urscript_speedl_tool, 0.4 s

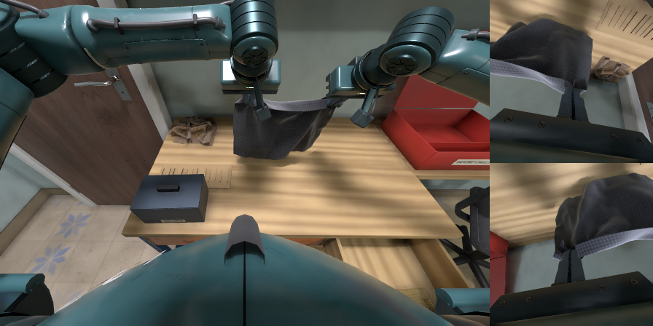R 228 229 413, -1 76 65, -100 0 -1, 3. L 10 220 410, 0 78 63, -100 0 -1, 2. Base. Head 0 49. Camera 1296, 0 75 66, 100 0 0

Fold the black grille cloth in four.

speedl(in_tool([0.112, 0.000, 0.073, 0.01, 0.00, -0.01]), a=5) # right
rq_move(255) # right
speedl(in_tool([0.066, -0.001, 0.080, 0.00, -0.12, 0.00]), a=5) # left
rq_move(255) # left
set_base([0.000, 0.000, 0.000])
set_head([0.00, 0.00])
